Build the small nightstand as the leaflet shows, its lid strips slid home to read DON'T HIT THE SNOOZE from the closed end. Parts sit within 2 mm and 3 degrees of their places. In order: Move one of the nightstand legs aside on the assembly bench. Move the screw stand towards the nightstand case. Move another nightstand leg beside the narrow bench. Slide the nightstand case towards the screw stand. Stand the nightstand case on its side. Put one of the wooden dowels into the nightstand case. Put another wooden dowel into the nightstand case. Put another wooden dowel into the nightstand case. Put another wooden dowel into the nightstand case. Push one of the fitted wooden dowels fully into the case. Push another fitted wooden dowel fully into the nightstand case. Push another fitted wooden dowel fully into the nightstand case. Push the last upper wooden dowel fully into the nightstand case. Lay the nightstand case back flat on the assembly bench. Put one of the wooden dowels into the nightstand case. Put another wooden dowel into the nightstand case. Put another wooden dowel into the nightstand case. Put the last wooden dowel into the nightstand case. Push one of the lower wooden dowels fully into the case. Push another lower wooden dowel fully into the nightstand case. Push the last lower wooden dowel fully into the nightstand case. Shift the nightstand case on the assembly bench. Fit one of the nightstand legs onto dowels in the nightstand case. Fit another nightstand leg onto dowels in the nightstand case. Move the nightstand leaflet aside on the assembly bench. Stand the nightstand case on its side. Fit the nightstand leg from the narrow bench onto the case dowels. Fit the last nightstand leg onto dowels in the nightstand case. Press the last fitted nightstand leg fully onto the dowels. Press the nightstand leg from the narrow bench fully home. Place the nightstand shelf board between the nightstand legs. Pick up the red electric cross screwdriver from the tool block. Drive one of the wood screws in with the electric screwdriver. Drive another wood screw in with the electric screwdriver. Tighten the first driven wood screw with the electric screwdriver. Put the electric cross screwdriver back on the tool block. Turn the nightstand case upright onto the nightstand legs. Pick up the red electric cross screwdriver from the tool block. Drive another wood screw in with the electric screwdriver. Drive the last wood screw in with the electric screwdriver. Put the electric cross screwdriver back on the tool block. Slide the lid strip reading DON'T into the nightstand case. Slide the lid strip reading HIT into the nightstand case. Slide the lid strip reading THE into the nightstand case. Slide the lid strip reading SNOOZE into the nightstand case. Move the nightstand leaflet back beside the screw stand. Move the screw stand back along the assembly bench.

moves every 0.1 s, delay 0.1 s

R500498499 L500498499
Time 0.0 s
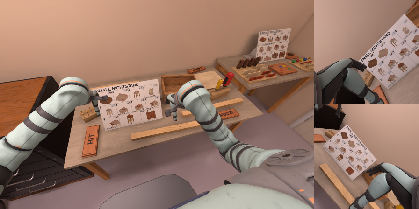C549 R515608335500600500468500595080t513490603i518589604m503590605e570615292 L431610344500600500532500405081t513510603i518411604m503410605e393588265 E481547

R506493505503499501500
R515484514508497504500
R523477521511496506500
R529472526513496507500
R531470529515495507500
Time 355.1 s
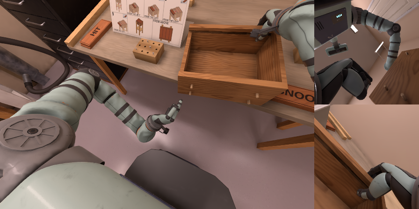C566 R579591352507597525526474593022t513521604i518555605m503555606e592575251 L503597292564476573474582550000t518463568i515460604m505463562e422583311 E527550

Rt500504500i500500499
Rt500501500i500498499m500498499
Rt501515495i499488496m500492497
Rt503529487i499477491m501486494
Rt505538478i498471486m501483492
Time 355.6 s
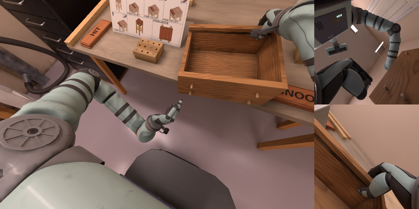C566 R579591352506597525526474593015t513525604i517553605m503554606e592575251 L503597292564476573474582550000t518463568i515460604m505463562e422583311 E527550

R500498499
hold
hold
hold
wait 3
R499498498
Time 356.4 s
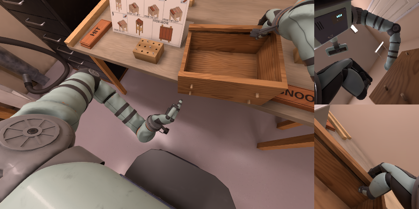C566 R578591352506597525526474593013t513526604i518552605m505553606e592575251 L503597292564476573474582550000t518463568i515460604m505463562e422583311 E527550

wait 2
R498498495500502500500
R497498491500505500500
R495498488500507500500
R494498485500508500500t505535480i498471484m499482491 L500498498
R493498485500508500500
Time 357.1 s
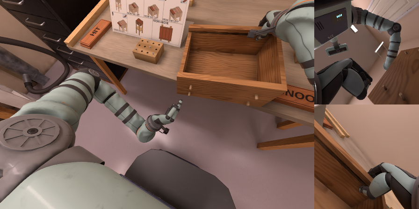C566 R578591349509597524534474591013t512528603i519553606m505555606e591578250 L503597292564476573474582550000t518463568i515460604m505463562e422583310 E527550

R492498486500507500500
R493497488500506500500
R494497491500505500500
hold
Rt510535480
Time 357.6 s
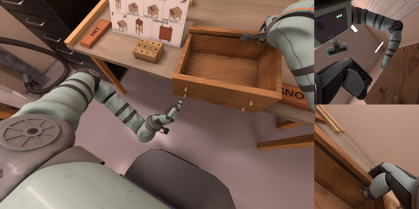C566 R576591344511597523543474586013t509527603i517553605m501555606e589581249 L503597292564476573474582550000t518463568i515460604m505463562e422583311 E527550

hold
hold
R498497498
hold
hold
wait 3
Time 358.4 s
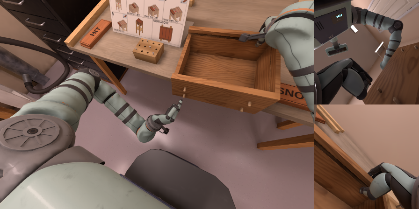C566 R576591344511597523543474586014t510527603i517552605m501554606e589581249 L503597292564476573474582550000t518463568i515460604m505463562e422583311 E527550

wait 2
Rt506520492i500485494m502490496
Rt500501500i500500501m500499500
Rt500499500i500501500m500501500
Rt500499500i500501500m499502500
Rt500499499i500502499m500502499
Rt500498499i500502499m500502499
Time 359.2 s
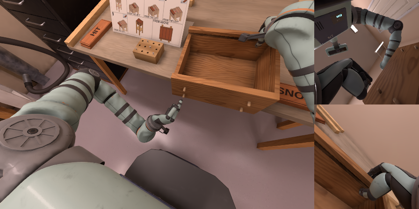C566 R576591344511597523544474586019t509524604i517554606m501557606e589581250 L503597292564476573474582550000t518463568i515460604m505463562e422583311 E527550

Rt502492500i500509499m501507499
Rt503488501i500513500m501511500
Ri500510500m502509500
hold
hold
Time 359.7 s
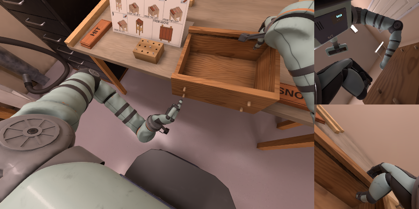C566 R576591344511597523544474586042t512513604i517567605m502567605e589581250 L503597292564476573474582550000t518463568i515460604m505463562e422583311 E527550

Rm501500500
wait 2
L501496500500499500500
R500496498 L502490501501497499500
R499494498 L504482503502494497500
R499494498 L506475505502490496500
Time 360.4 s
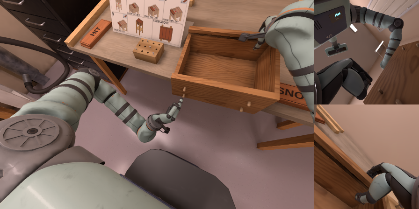C566 R576590344512597523544474586044t512511604i517567605m503568605e589581250 L504594293561474575473582550000t518463568i515460604m505463562e422583311 E527550

R499494497 L507468507502487495500
R500494497 L507462509502485494500e511498504
R500493498 L507460510501484493500e514499504
R499493498 L506460512500484493500e514501502
R499492497 L505461513499484492500e514503501
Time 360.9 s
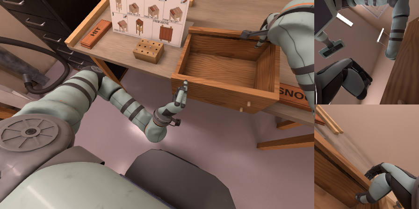C566 R575587343511597523544474586044t512511604i517567605m503568605e589580250 L507574300533467588469585543000t518463568i515460604m505463562e428583313 E527550

R499491497 L503462514498484492500e516503501
R499489496e502494502 L502463514497484492500e517504500
R498488496 L501464514496484491500e518504500
R498486496 L500464515496485491500
R498485495501499500500 L499466516495486491500
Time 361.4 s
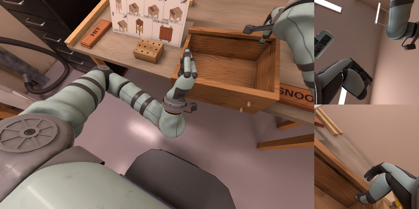C566 R575583342511597523544474586044t512511604i517567605m503568605e590578251 L507556308503470595472591530000t518463568i515460604m505463562e436584313 E527550

R499484494502499500500 L498467518493487490500
R499484494502499499500 L497468518493487490500
R499484493502499499500 L496469519492487490500
R500484493503499499500 L494469520491488490500e522498500
R500484492504498499500 L493470520491489490500e522495501
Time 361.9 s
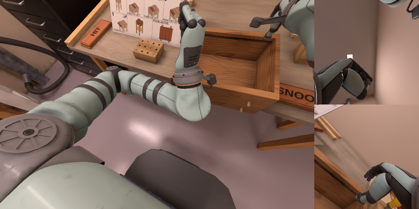C566 R574575339512596527542471586044t512511604i517567605m503568605e590577251 L505539319474486595484598511000t518463568i515460604m505463562e447586312 E527550

R500485492504498499500 L492472520490490489500e522496499
R500485492504498498500 L490472521490491489500
R500485492504498498500 L488473522489492489500
R500485492504497499500 L487474523489493489500
R500485492504497499500 L487476523488493489500
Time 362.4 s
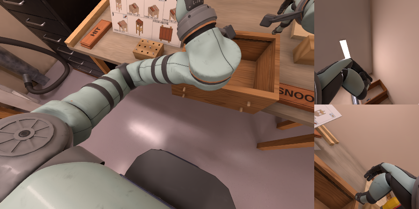C566 R574567336513593535537463585044t512511604i517567605m503568605e593577249 L499526331457512589505599489000t518463568i515460604m505463562e459583312 E527550

R500485492505498498500 L485477524488494488500
R500485492505498498500 L484478524488495488500
R500485492504498499500 L482478525488496488500e517483503
R500485492504498499500 L481479525488498488500e514481504
R500485492504498498500 L479481525487499488500e513480503
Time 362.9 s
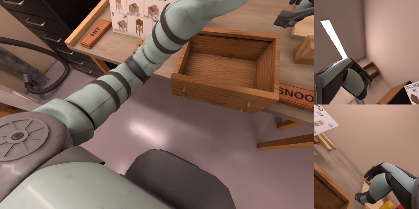C566 R575559332514589544532454583044t512511604i517567605m503568605e597576246 L489514346455546577530589465000t518463568i515460604m505463562e472574312 E527550

R499484492504498498500 L478483525487499488500e512480503
R499484492504497499500 L477484526488500487500e510479504
R500485493504497499500 L476485527488502487500e508477505
R501485493505498498500 L474487526488503488500e504476506
R500485492505498498500 L473488526488503488500e501476507
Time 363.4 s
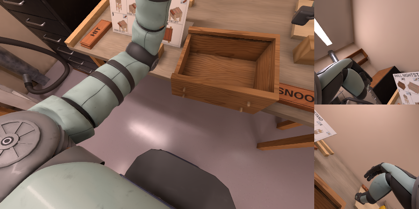C566 R575552329514585551527447581044t512511604i517567605m503568605e599575244 L478509360468570563547570446000t518463568i515460604m505463562e477564314 E527550

R499485492504498499500 L471490526489504487500e498475508
R500485492504498499500 L470492526489505487500
R500485492504498498500 L469493525489506488500
R500485492504498498500e507495494 L468495524490507488500
R500485492505497499500 L467497523491508488500
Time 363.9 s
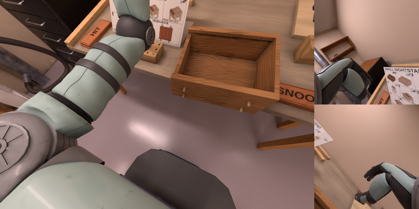C566 R576544325515580559522440577044t512511604i517567605m503568605e603572242 L462506375495589545554540426000t518463568i515460604m505463562e476546318 E527550

R499485492505497499500 L466499522492509488500
R500486493504498498500 L465502521492510488500
R500486493504498498500 L464505519492511488500
R500487493504498499500 L464508516493512489500e471484509
R500488493503498499500 L464511512494512490500
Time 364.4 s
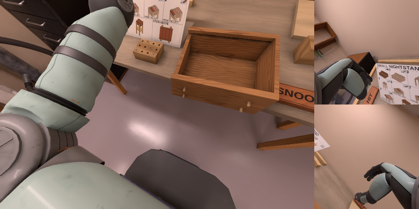C566 R576537322514574565517433572044t512511604i517567605m503568605e605571240 L447509385521593529545517412000t518463568i515460604m505463562e468536321 E527550

R500489494503499499500 L465514506494513491500
R500490495503499499500 L467518499495514492500
R500492495 L472519492496513493500
R500493496502499500500 L480517487497511496500
R500494497 L489511488498508498500
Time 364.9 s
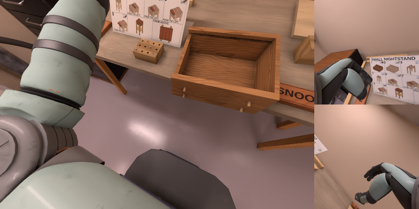C566 R576533319514571569515430570044t512511604i517567605m503568605e607570238 L430519385541591511523502403000t518463568i515460604m505463562e457530324 E527550

L496504493
R501498498
hold
hold
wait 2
L499497498
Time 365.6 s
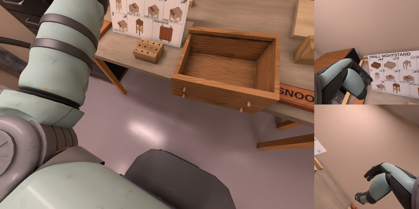C566 R576532319513571570514429569044t512511604i517567605m503568605e607569238 L428521383542590508518501402000t518463568i515460604m505463562e456529324 E527550

hold
hold
L500498498
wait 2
B500504498
B501510494
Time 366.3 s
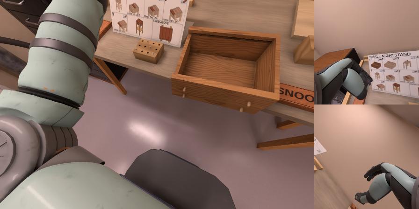C566 R576532319513571570514429569044t512511604i517567605m503568605e607570238 L428521383542590508518501402000t518463568i515460604m505463562e456529324 E527550

B502517489
B503524484
B504531480
B505537476
B506543472
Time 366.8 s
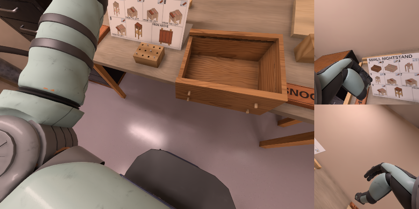C566 R576532319513571570514429569044t512511604i517567605m503568605e608570239 L428521383542591508518501402000t518463568i515460604m505463562e456529323 E527550

B506549469
B507553466
B508558463
B509562460
B510565458
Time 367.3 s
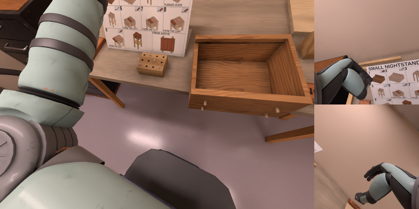C566 R576532319513571570514429569044t512511604i517567605m503568605e607570239 L428521383542591508518501402000t518463568i515460604m505463562e456529324 E527550

B510567457
B510569456
B511570454
B511570454
B510570455
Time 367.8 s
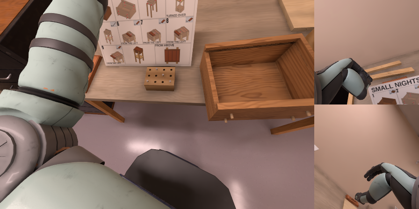C566 R576532319513571570514429569044t512511604i517567605m503568605e610570239 L428521383542590508518501402000t518463568i515460604m505463562e457529321 E527550

B510569456
B510568456
B510565458
B509562460
B508558463
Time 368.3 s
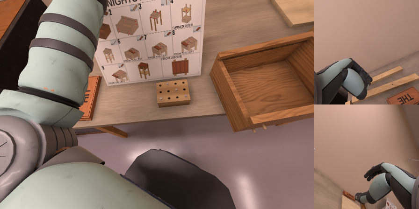C566 R576532319513571570514429569044t512511604i517567605m503568605e610570238 L428521383542590508518501402000t518463568i515460604m505463562e457529322 E527550

B507554466
B507549469
B506543472
B505537475
B504531479
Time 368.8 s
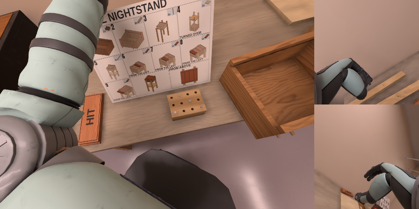C566 R576532319513571569514429569044t512511604i517567605m503568605e609570238 L428521383542590508518501402000t518463568i515460604m505463562e457529322 E527550

B503525484
B502518489
B501510493
hold
hold
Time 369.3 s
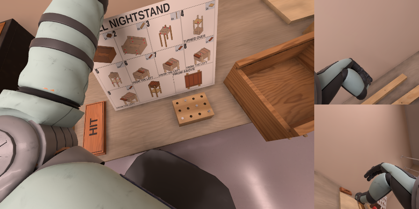C566 R576532319513571569514429569044t512511604i517567605m503568605e608570238 L428521383542590508518501402000t518463568i515460604m505463562e457529323 E527550

hold
hold
hold
hold
hold
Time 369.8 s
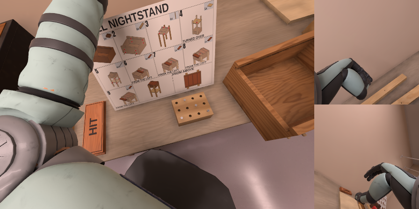C566 R576532319513571570514429569044t512511604i517567605m503568605e607569238 L428521383542590508518501402000t518463568i515460604m505463562e456529324 E527550

hold
R500500499 L501500499
R501508500e498512504 L501507500e508502501
R501517501499500500500e498525510 L501517501499500500500e516502502
R501524502e499531514 L502523502e518505503
R501521501e501529514 L502521501e517505502
